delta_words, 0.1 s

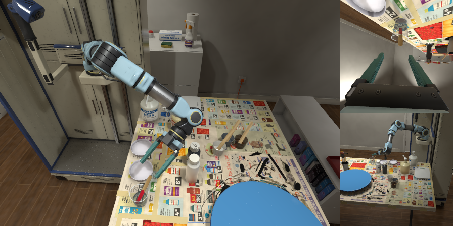R -63 611 400, -63 48 -61, 70 2 -71, 72. Camera 764, 1 66 75, 100 -1 0

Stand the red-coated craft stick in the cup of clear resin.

R right 3 up 33 away 16 tipaway 0 open 8
